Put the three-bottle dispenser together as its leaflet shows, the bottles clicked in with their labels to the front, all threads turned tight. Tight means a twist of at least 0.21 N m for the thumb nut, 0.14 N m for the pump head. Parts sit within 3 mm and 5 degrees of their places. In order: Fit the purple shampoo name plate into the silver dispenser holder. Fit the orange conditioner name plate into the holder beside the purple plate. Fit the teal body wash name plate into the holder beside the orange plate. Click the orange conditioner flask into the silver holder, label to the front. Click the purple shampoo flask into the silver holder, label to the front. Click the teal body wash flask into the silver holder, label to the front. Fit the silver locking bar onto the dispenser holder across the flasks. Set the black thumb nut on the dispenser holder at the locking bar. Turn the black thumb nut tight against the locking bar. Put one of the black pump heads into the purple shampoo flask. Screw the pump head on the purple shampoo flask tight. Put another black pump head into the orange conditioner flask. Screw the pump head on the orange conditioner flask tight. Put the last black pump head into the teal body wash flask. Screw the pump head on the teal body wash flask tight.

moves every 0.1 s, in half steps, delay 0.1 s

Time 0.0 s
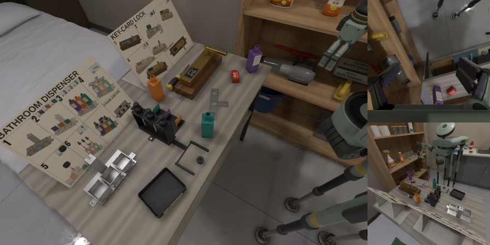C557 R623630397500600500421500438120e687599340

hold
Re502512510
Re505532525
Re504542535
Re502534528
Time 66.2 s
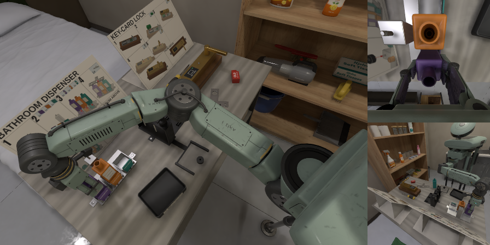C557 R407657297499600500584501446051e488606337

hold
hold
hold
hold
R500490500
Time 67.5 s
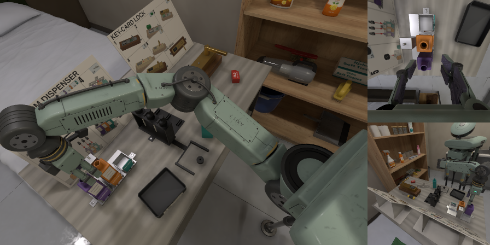C557 R417636302500600500586500448058e493596338

R601494560498488499500e591492575
R601498560500486497500
R600498559500486497500
R601500560500484497500e597510556
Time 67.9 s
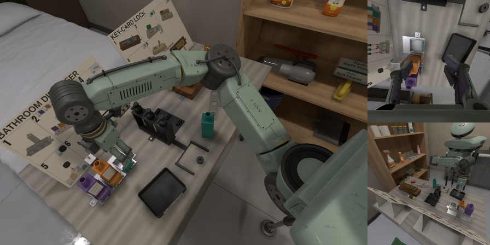C557 R438634315499600501590501457074e513594355

R601500560500484497500e600510549
R601502560500484497500e601518544
R601502560498484499500e599526538
R601502560498484499500e605528531
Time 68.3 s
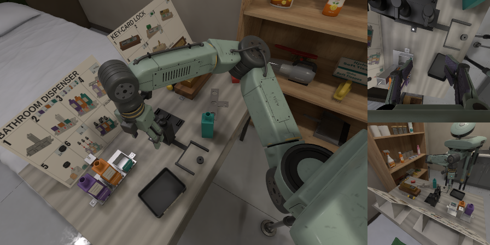C557 R460634328499600500595501468074e535597366

R601502560500484497500e613512518
R601504560500486497500e621502506
R598506558500486497500e621496493
R598508558500486497500e622502486
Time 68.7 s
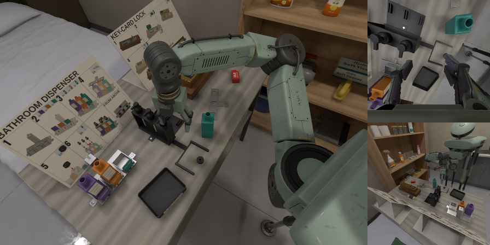C557 R483635341499600500598501479074e560601370

R598508558498488499500e619504478
R583512550500492500500e603500472
R571516543501494498500e582508475
R548516527e551510483
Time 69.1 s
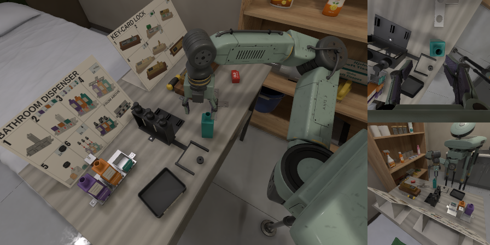C557 R502637352499600500599501487074e586601366

R525514516500498497500e529500488
R510510506e514496493
R502504501500500500500e505498497
hold
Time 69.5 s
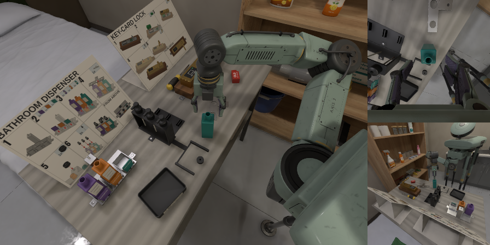C557 R508639355500600500599500488074e594602363

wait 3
R500500500
hold
hold
R500508500500500500488
R500518500
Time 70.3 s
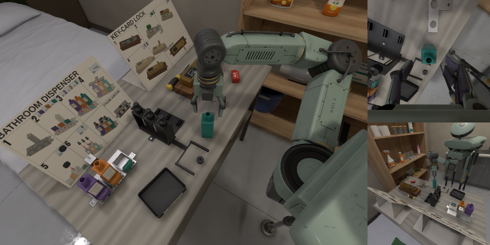C557 R507639355500600500599500488074e594602363

R501534498500498500500
R501548498
R500556500e506524505
R500556500e507522504
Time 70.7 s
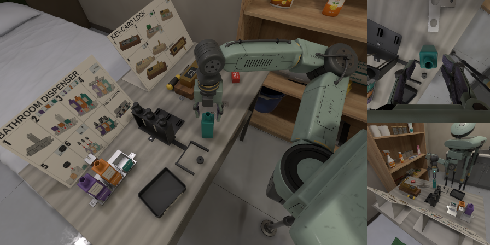C557 R507648355500600500599500489062e595606364

R501546498e506518502
R501536498
R500526500
R500518500
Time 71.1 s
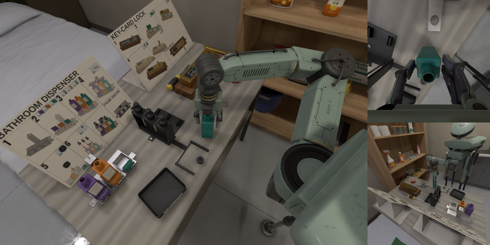C557 R508658355500600500599500489062e596610365

R500510500
hold
hold
R500500500500498500475
hold
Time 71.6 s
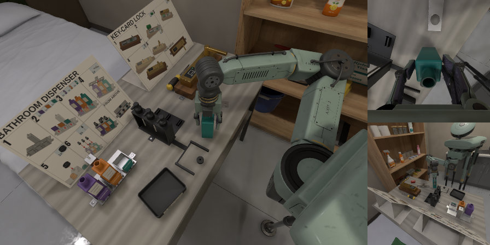C557 R507660355500600500599500489062e596612365

hold
hold
hold
hold
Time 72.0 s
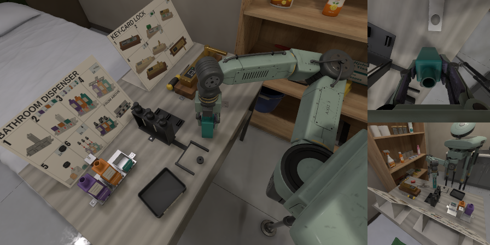C557 R507660355500600500599500490046e596612365

hold
hold
hold
hold
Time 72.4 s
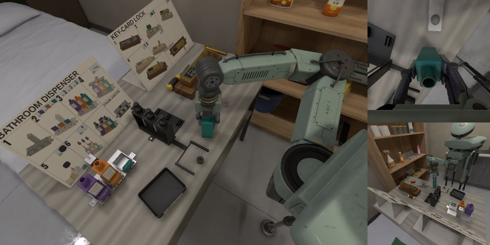C557 R507660355500600500599500490045e596612365

hold
hold
R500488500
R500472500
R500448500
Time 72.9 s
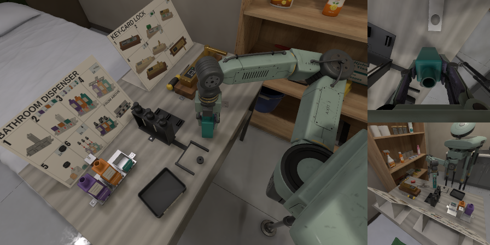C557 R508659355500600500599500490045e596612365

R500426500e494460492
R500406500e489448488
R498392499e482444487
R485388495e469442490
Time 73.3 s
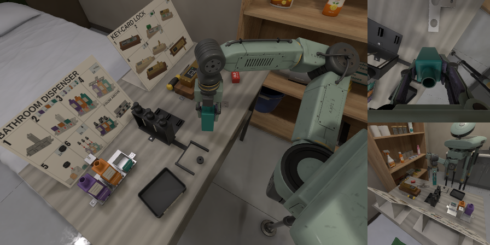C557 R508643355500600500599500490045e595604363

R472388489500502500500e455436491
R449408480500506500500e436434492
R422426471500508500500e417434492
R405454464500512500500e401452499
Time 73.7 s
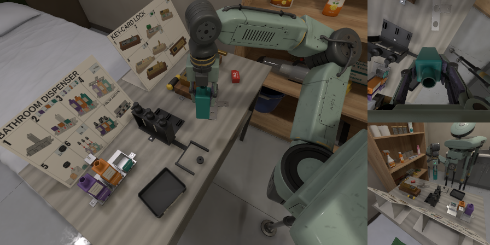C557 R501619353500600500599500488045e585590361

R396478459500514500500e389478510
R393498459502516501500e385496512
R390512459502518501500e384508509
R389522458500518503500
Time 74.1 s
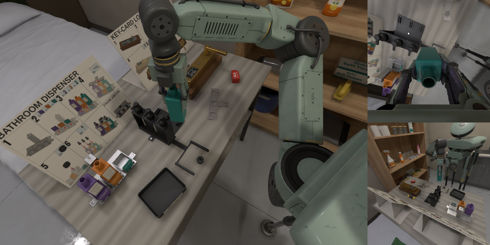C557 R479613344501600500597499478045e561583362

R392530457500518503500e389520497
R396534459500520503500e394524491
R395542460499520502500e401516481
R398546463502518501500e410510473
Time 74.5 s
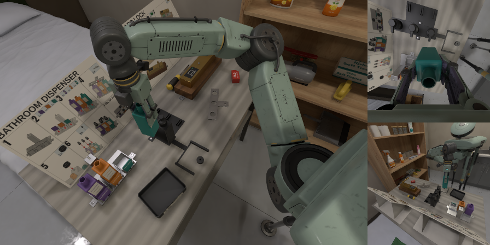C557 R456618335501600500593499464045e536587361

R401554462502518501500e413516470
R406566465500516503500e420526474
R417576468500514503500e430532477
R439578476500512503500e448534487
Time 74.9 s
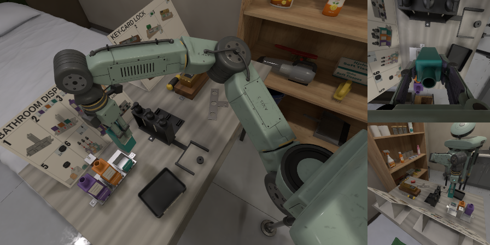C557 R434629327501600500588499452045e517590355

R459576486502508501500e467534496
R478558495502506501500e485526503
R493538496e498516506
R498516499
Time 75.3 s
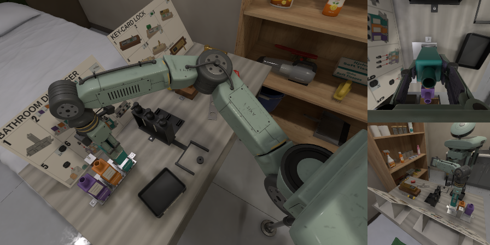C557 R425644323501600500584500446045e508596353

hold
hold
hold
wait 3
R500508500
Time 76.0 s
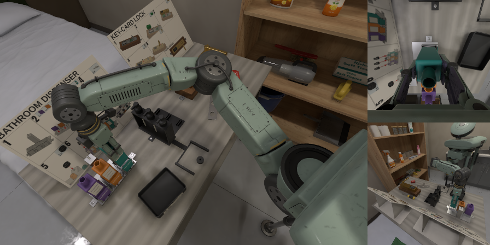C557 R424646323500600500584500446045e508597353

R500518500
R500524500497500500500
R500524500
R500526500
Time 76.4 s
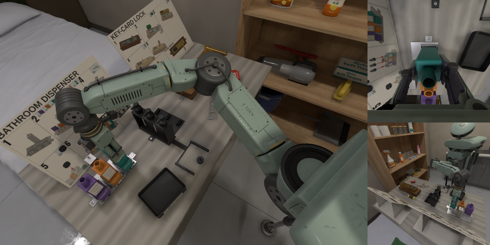C557 R424650323500600499584499446045e508599354

R501530498
R501532498e502508504
R500532500
R500530500
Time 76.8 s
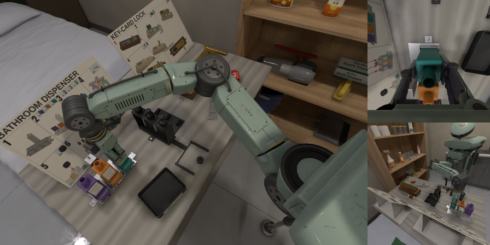C557 R424657323500600499584499446045e508602355

R500532500
R500540500
R500548500
hold
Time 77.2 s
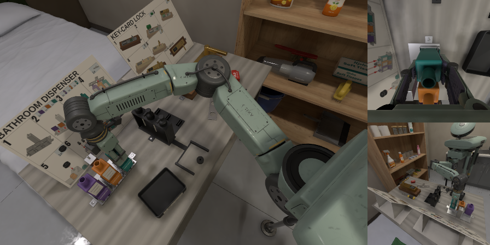C557 R424658323499600500584501446045e508603356

R500548500
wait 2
R500542500
R500536500
R500522500
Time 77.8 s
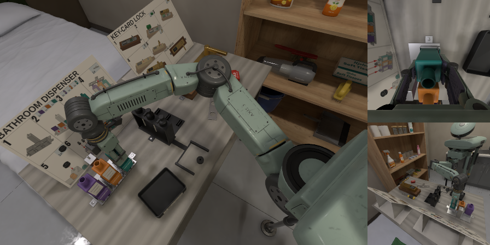C557 R424658323499600500584501446045e508603356

R500510500
R500502500e497490495
R500496500e495488493
Re495496496
